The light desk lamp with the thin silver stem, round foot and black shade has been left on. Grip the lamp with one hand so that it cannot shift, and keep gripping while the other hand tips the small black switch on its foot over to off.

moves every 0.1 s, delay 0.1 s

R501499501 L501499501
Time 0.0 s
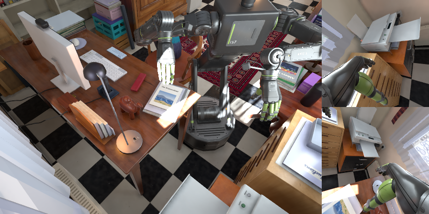C553 R512648414500600500509500400096t515488623i521606624m504606625r487607622l472604602e478649487 L609666378500600500492500600096t515512623i521394624m504394625r487393622l472396602e683618420

Lt500501499i500498499
Lt500508497i500491496m500495498r500498499
Lt499515492i500484491m500490494r500492495l499495497
Lt500520487i500479485m500481487r500485490l499489492
Lt500517487i500483488m500482486r500483488l498482484
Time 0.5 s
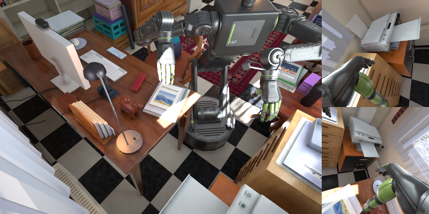C553 R512648414500600500509500400096t515488623i521606624m504606625r487607622l472604602e478649487 L609666378500600500492500600096t515519620i521388622m504389623r487390620l472395602e683618420

Lt500510491i500490490l499487488
Lt500505494i500495494m500493494r500492494
Lm500497498r500494495l499496495
Lt500500499
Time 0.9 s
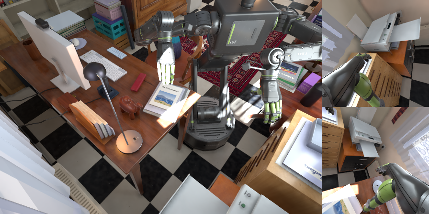C553 R512648414500600500509500400096t515488623i521606624m504606625r487607622l472604602e478649487 L609666378500600500492500600096t515536607i521371608m504370608r487372607l470378587e683618420

Rt500499499i500502499
Rt500492497i500509496m500505498r500503499
Rt499485492i500517490m500514492r500509495l499505497
Rt501480487i500522484m500516489r500515490l499511492
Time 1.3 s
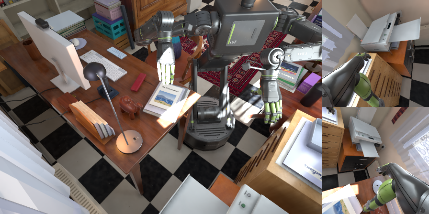C553 R512648414500600500509500400096t515486622i521606624m504607625r487607621l472604602e478649487 L609666378500600500492500600096t515536606i521370607m504369608r487369604l469376585e683618420

Rt501483487i500517487m500515488r500517488l498518484
Rt499491492i500510491m500509492r500511491l499513488
Rt500495495i500504495m500508493r500508494
Rt500499497m500505496r500506495l499504495
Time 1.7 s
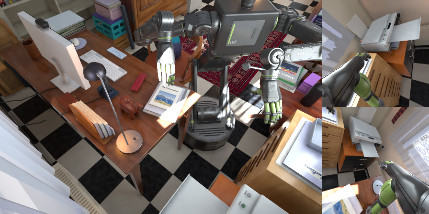C553 R512648414500600500509500400096t515465608i521629609m504627611r487626609l470622588e478649487 L609666378500600500492500600096t515536606i521370607m504369608r487369604l469376585e683618420

Rt500501500i500498501m500501500r500502499l500501498
R498496500501501501500t500508507i500489509m500489509r500494504l502495505
R492493498503503501500i500499500m500499500r500495504l501498503
R484489493506506502500t500511507i500495503m500497501r500494505l501498502
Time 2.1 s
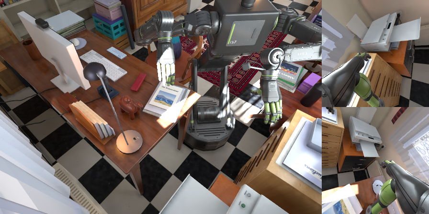C553 R511647414500600501508501400096t515466609i521626610m504627611r487628607l471620589e478648487 L609666378500600500492500600096t515536606i521370607m504369608r487369604l469376585e683618420

R475484489509510503500t500501501i500495504m500495504r500496504l500498502
R466478485512513504500t500499500i500497503m500496504r500495504l500498502
R459474483513515505500t500498499i500496503m500496504
R456474482514516506500t500501501m500498502
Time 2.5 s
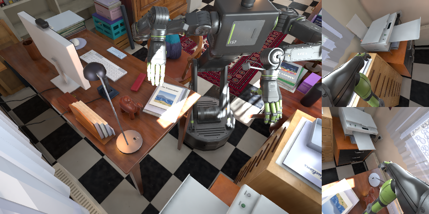C553 R500641410497599514494514401096t515473614i521620615m504621616r487621613l472616593e476635482 L609666378500600500492500600096t515536606i521370607m504369608r487369604l469376585e683618420

R455475483514517506500t500503501i500499500m500499500
R452477484511517506500t500509504i500495503m500496501
R450482487506517505500t500501500i500501499m500499500
R448487491502517505500t500506502i500498501m500498501
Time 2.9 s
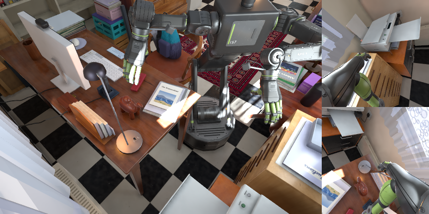C553 R477629401497593536465532412096t515478617i521617617m504618617r487619614l472616594e480612471 L609666378500600500492500600096t515536606i521370607m504369608r487369604l469376585e683618420

R446491494498517506500t500497498i500502499m500501500e505489488
R444494495496517506500t500497499
R444496496495517506500i500501500m500501500
R449496496495516506500
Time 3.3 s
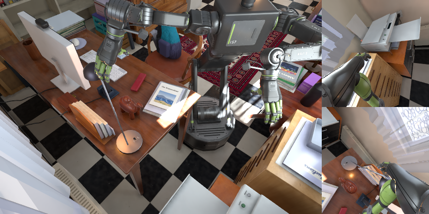C553 R453626398501594534441528424096t515476616i521618616m504619617r487619614l472616594e482607466 L609666378500600500492500600096t515536606i521370607m504369608r487369604l469376585e683618420

R455496497495514506500
R466497498496510505500
R477498499497507503500
R488498500498504502500
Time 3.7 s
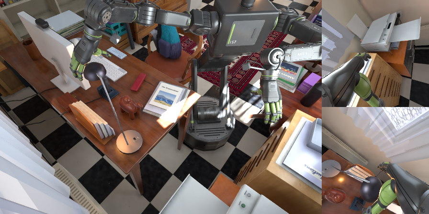C553 R436625396501596528427520435096t515475616i521618616m504619617r487619614l472616594e485603461 L609666378500600500492500600096t515536606i521370607m504369608r487369604l469376585e683618420

R496498501
hold
R501499502
hold
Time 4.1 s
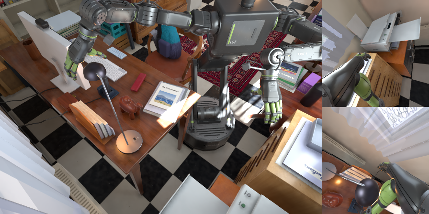C553 R433624396501596527425518437096t515475616i521618616m504619617r487619614l472616594e487603459 L609666378500600500492500600096t515536606i521370607m504369608r487369604l469376585e683618420

hold
hold
R503498503
hold
hold
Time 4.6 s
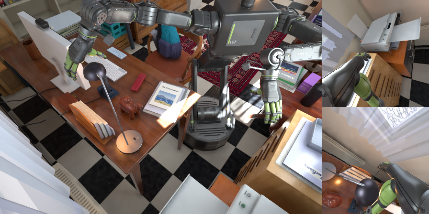C553 R433624396500596527425518437096t515475616i521618616m504619617r487619614l472616594e486603459 L609666378500600500492500600096t515536606i521370607m504369608r487369604l469376585e683618420

hold
R502503503
R503508506
R504516509
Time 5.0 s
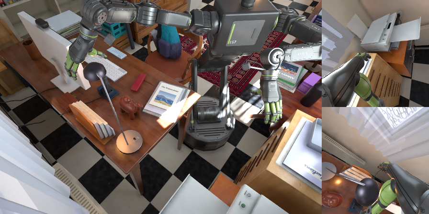C553 R433626396500596527425518437096t515475616i521618616m504619617r487619614l472616594e485605462 L609666378500600500492500600096t515536606i521370607m504369608r487369604l469376585e683618420

R504521511t500502502i500495504m500495504r500495504l500495504
R503522510t500505503i500490506m500490506
R503520508i500494504m500495504r500494504l500495504
R502515506t500504502i500495503m500495503r500494503l500495504
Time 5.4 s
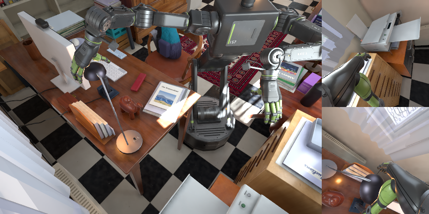C553 R434635400500596527424518437096t515478618i521612621m504612622r487615618l472611597e480613469 L609666378500600500492500600096t515536606i521370607m504369608r487369604l469376585e683618420

R502509504
R502503503t500502501
Rt500502501
Rt500501500i500498500m500499500
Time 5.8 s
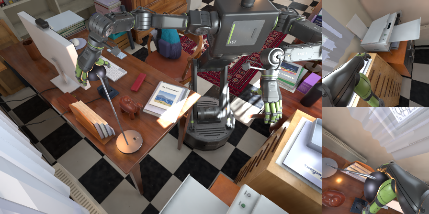C553 R434639401500596527424518437096t515481619i521609623m504610624r488610620l472607600e479615470 L609666378500600500492500600096t515536606i521370607m504369608r487369604l469376585e683618420

Rt500506502i500495502m500497501r500493502l500495503
Rt500509504i500490502m500489501r500489502l501490505
Rt500509504i500490502m500489501r500489501l501490505
Rt500508503i500491501m500489501r500488500l500495503
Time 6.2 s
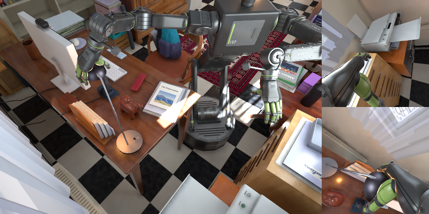C553 R434639401501596527425518437095t515490623i521599625m504600625r488600622l472598605e479615470 L609666378500600500492500600096t515536606i521370607m504369608r487369604l469376585e683618420

Rt500507501i500487500m500487500r500489500l500500501
Rt500498499i500487500m500488500r500488500l500494503
Rt500493498i500501500m500488500r500501500l500491503
Rt499498500i500502501m500492501r500501500l500490502
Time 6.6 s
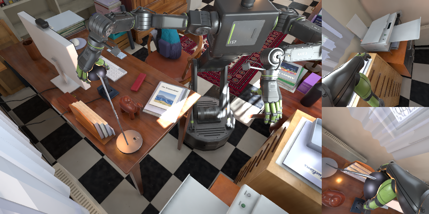C553 R434639401501596527424518437082t516491623i521589625m504587625r487589622l472593608e479615470 L609666378500600500492500600096t515536606i521370607m504369608r487369604l469376585e683618420

Rt500522503i500493500m500499500r501500500l500495500
Rt500536503i500481500m500497499r500497500l500499499
Rt501543500i500479498m500493498r500495500l500504499
Rt500538499m500491498r500494500l500503499
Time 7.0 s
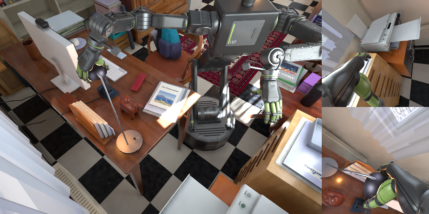C553 R434639401501596527425518437076t517495624i521588625m504584625r488591622l473585610e479615470 L609666378500600500492500600096t515536606i521370607m504369608r487369604l469376585e683618420

Rt499537499l500502500
Ri499483500r500494500l500502499
Rl500501500
hold
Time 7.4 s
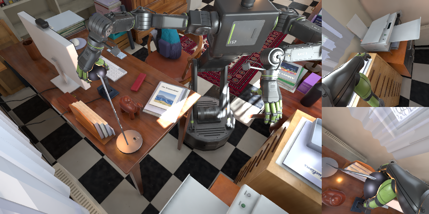C553 R434639401501596527424519437074t517496624i521587625m504583624r487590622l473586610e479615470 L609666378500600500492500600096t515536606i521370607m504369608r487369604l469376585e683618420

hold
hold
R500498501t498536499r501494500
hold
hold
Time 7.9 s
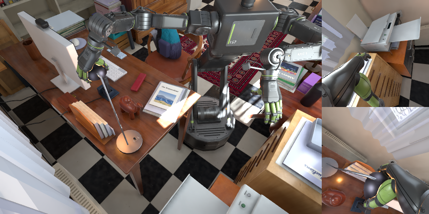C553 R434639401501596527424519437074t517496624i521587625m504583624r487590622l473588610e479615470 L609666378500600500492500600096t515536606i521370607m504369608r487369604l469376585e683618420

hold
R503497503500501501500t497536500l500501500
R506497504500503501500
R509497505499506501500
R513497507499508501500
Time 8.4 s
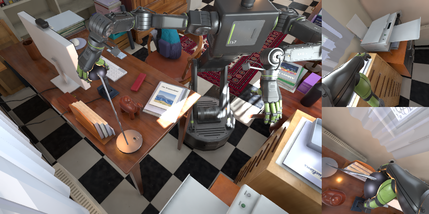C553 R435639402501596528423519439074t515496624i521587625m504583624r487590622l473589609e479615470 L609666378500600500492500600096t515536606i521370607m504369608r487369604l469376585e683618420

R518497508500510501500
R522498508500512500500
R524499509500514500500
R526500509500516500500t502534500m500493500
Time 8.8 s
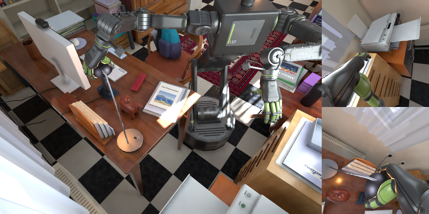C553 R443638405506596526413518454071t513498625i520585625m504582624r487590621l473589609e478618473 L609666378500600500492500600096t515536606i521370607m504369608r487369604l469376585e683618420

R528500508500517500500t503533499r501493500l500498501
R529501507500516500500
R528500504500515500500t503531499i499492499r502492500l502496501e501494499
R527500502500514500500r502491500l504495501e503482501
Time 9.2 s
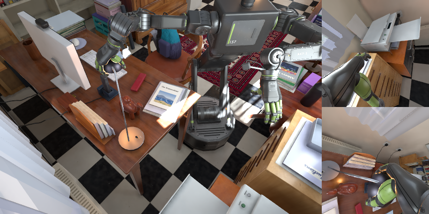C553 R453638408512596524405518474063t513501625i521578625m504580625r486590621l470591609e478618473 L609666378500600500492500600096t515536606i521370607m504369608r487369604l469376585e683618420

R527501501500515500500i499495500e505474502
R528502501500516500500t501530499l505495501e507471501
R529502499501517501500r502492500l506496501e509471498
R530502498500517501500e510473494
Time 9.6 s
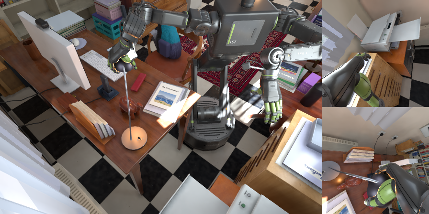C553 R464638409518596521402519496063t516501625i521578625m504579625r486588621l470590609e480608474 L609666378500600500492500600096t515536606i521370607m504369608r487369604l469376585e683618420

R531502497500517501500m500498500r502492500e511476492
R531502496500517501500t499530499e512477489
R531502495500518500500e515474487
R532502494500518500500m500497500l506495501e519471487
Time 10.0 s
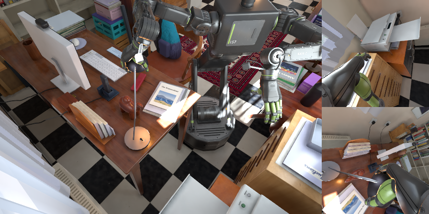C553 R478638409521596516404518521062t515501625i521578625m504579625r486588621l471591609e485597471 L609666378500600500492500600096t515536606i521370607m504370608r487369604l469376585e683618420

R533501494501517500500t499529499e523470486
R535501494501517500500e525470485
R536500496500516501500e526472487
R537500499500515501500t497529499l506496501e522479489
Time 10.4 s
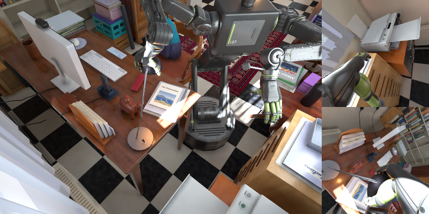C553 R492638406525596510413518546063t516501625i521578625m504579625r486588621l471590609e494585465 L609666378500600500492500600096t515536606i521370607m504370608r487369604l469376585e683618420

R536499502501513500500
R534497504500511500500t495529499
R531495506500508500500t493529499i499494500
R526494507501506500500t491528498i499493499r503492500
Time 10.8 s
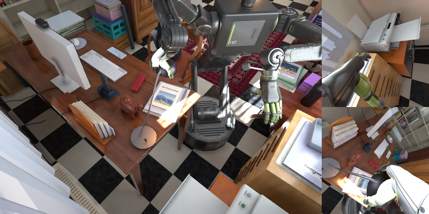C553 R508639405527596503425519563062t520502625i521579626m504580625r486588621l472589609e502577462 L609666377500600500492500600096t515536606i521370607m504370608r487369604l469376585e683618420

R519494507
R513496505501501500500t490528498l505497501
R507497503
Rt490528499i499495500
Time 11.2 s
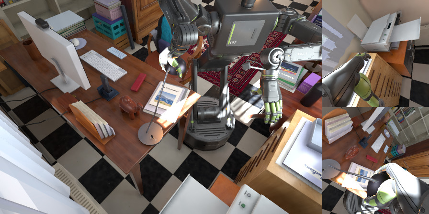C553 R515639407527596503428518567062t519502625i521578625m504580625r487588621l472590609e503576462 L609666378500600500492500600096t515536606i521370607m504370608r487369604l469376585e683618420

R502497502l505496501
Rt490529498
hold
Rt490529498i499494499
R501499502t494520500i499496500m500498500r501494500l503497501
Rt498506500i500499500m500499500r500498500l501499500
